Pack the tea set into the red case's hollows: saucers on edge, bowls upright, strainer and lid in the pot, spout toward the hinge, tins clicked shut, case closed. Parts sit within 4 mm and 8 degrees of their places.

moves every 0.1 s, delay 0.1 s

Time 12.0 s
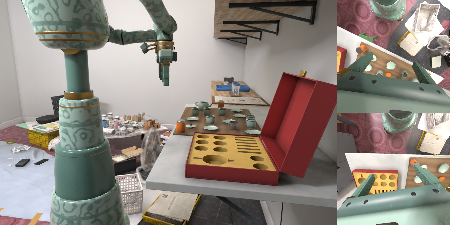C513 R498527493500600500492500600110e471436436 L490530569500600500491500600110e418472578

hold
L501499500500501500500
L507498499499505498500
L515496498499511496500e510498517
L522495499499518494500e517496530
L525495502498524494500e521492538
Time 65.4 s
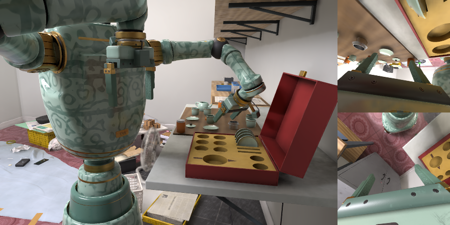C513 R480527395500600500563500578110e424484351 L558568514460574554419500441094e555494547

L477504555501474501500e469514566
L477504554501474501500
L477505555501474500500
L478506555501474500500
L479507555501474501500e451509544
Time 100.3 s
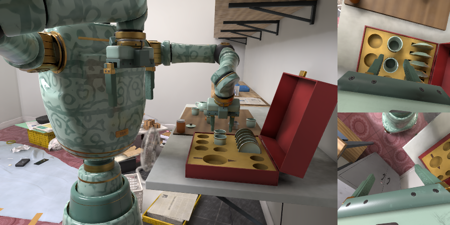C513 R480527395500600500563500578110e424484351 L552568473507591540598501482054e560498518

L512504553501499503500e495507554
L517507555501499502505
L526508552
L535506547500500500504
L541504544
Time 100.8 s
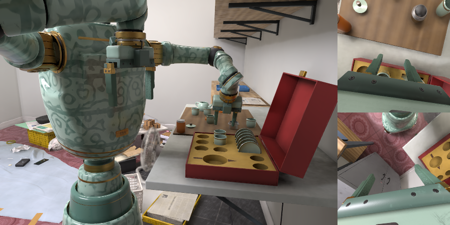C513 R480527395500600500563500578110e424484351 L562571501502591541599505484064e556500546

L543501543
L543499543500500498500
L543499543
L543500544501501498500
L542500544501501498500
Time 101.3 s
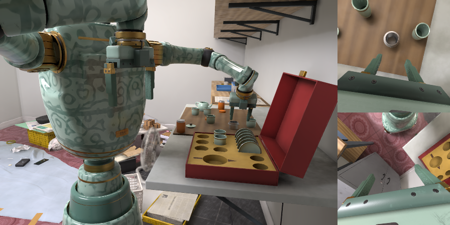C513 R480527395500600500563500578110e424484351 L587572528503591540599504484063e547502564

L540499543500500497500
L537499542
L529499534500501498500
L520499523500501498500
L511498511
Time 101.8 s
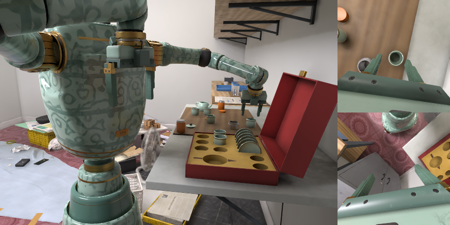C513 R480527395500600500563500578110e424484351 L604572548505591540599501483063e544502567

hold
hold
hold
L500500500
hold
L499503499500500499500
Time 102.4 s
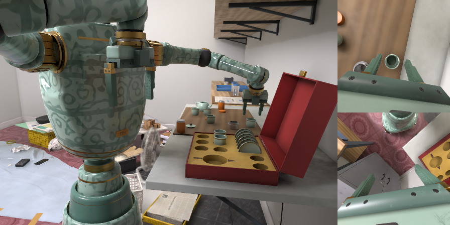C513 R480527395500600500563500578110e424484351 L605572549506591540599501483063e544502567

L499509498
L499515498
L499520499
L500518500
L499512500
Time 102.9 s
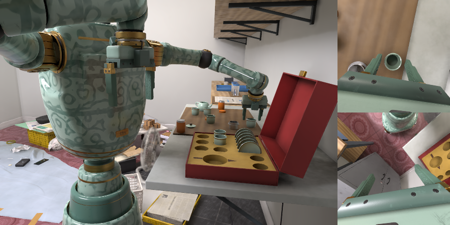C513 R480527395500600500563500578110e424484351 L605580548507591541599500483063e546504565

L499506500499501499471
hold
L500500500500500500500
L500500500
L499495498
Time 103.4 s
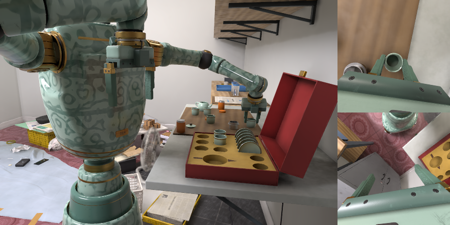C513 R480527395500600500563500578110e424484351 L604582548507591540598500483045e545505565

L498487495
L494480486
L488478473
L483479462e506493492
L479480454e510492485
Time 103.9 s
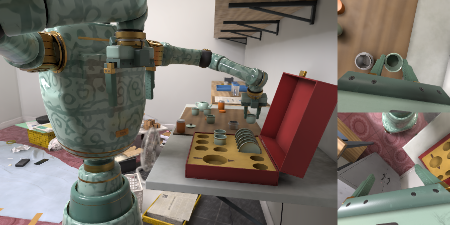C513 R480527395500600500563500578110e424484351 L600572537508591540598499482045e546502564

L477480450500500501500
L475481449499501501500
L474483449
L473484449499500501500
L472486449499500501500
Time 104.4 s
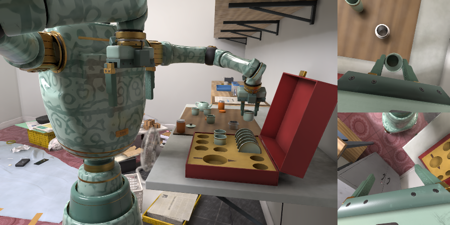C513 R480527395500600500563500578110e424484351 L588563512508592539598499482045e551499556

L470489448
L469492449500500500500
L468495451501500499500
L466497452501499499500
L464499453501499499500
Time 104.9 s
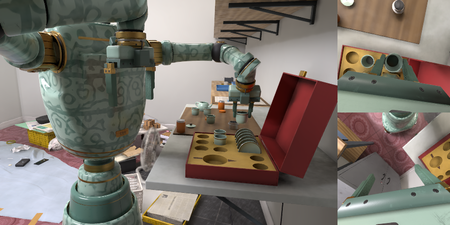C513 R480527395500600500563500578110e424484351 L570559481509591540598498482045e559494530

L464502453
L465505453501500501500
L468511456501500503500
L471518461500500504500
L476522471
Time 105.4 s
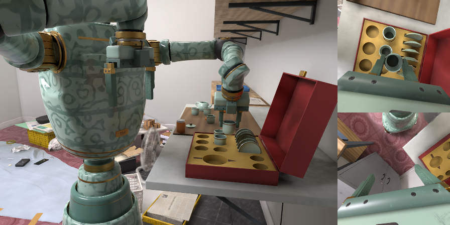C513 R480527395500600500563500578110e424484351 L553564456507590542598501482045e557494503

L481520484498500500500
L488514494497499498500
L495507499
hold
hold
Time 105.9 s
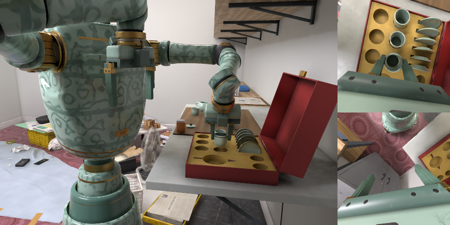C513 R480527395500600500563500578110e424484351 L547570452508591540599499483045e556499498

hold
L500503500
L500507500
L500511501
L500513501
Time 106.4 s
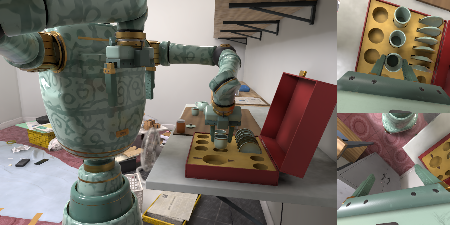C513 R480527395500600500563500578110e424484351 L547573452508591540599499483045e556501498

L500511500
L499508500
hold
hold
hold
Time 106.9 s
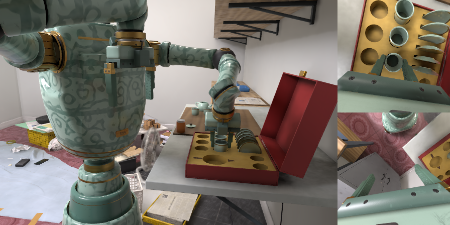C513 R480527395500600500563500578110e424484351 L547577452508591540599499483045e556504497

L500500500500500500510
hold
hold
hold
L499494501
L499485501
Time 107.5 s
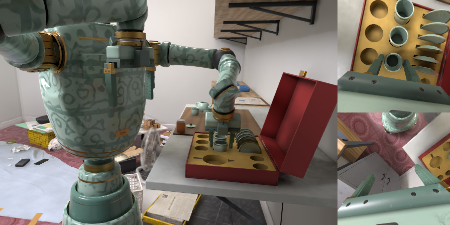C513 R480527395500600500563500578110e424484351 L547577452508591540599499483055e556503497

L501481504
L502482511500499501500
L505486522500497501500
L508492536501494501500
L510497547501493502500
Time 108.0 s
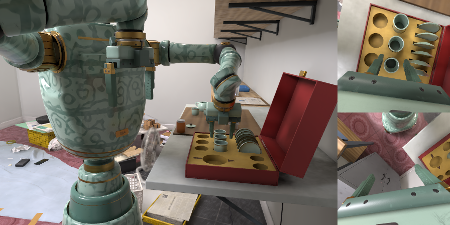C513 R480527395500600500563500578110e424484351 L548569457506592540599500485055e558497503

L511499554501492502500
L510500558501492502500e501502557
L509501559501492502500e497504559
L509502558501491502500e492504558
L509503558501491501500
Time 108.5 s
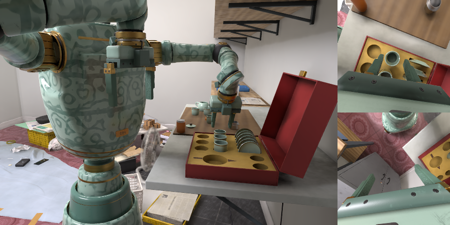C513 R480527395500600500563500578110e424485351 L554569489496591541600504501055e558497539

L508503559501492501500
L507503559501492501500
L507503558501492500509
L506503559501492500500
L505503559501492500500
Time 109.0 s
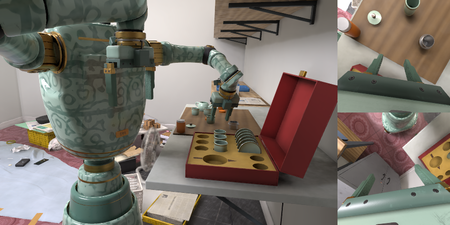C513 R480527395500600500563500578110e424484351 L558570521489591539598505517064e543499569

L505502559501492500500
L505501559501492500500
L504501559501491500500
L503501559501491499500
L502501559501492499500e465503523
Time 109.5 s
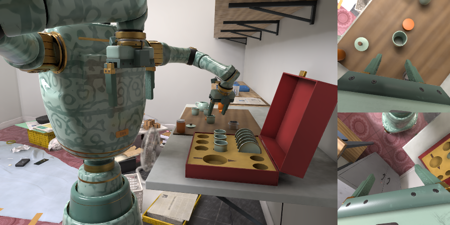C513 R480527395500600500563500578110e424484351 L560571553482591537594505533064e523500587

L501500560502492499500e467507519
L500500560502492499500
L498500559501492498500
L498500560501492498500
L498499559501493498500e478509507
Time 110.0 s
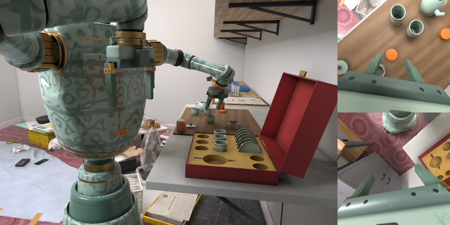C513 R480527396500600500563500578110e424484351 L559572582478591535589503546064e509503594

L497499557501493498500e481512505
L496499548501493498500
L496499536501495499500
L498499522501498499500
L500499509
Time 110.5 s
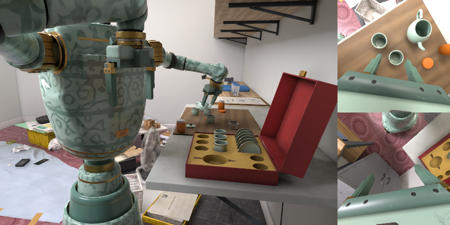C513 R480527396500600500563500578110e424484351 L557572610476592532582501557064e499507597

L500499502501500500500
hold
hold
L501506500
L501513500501499499500
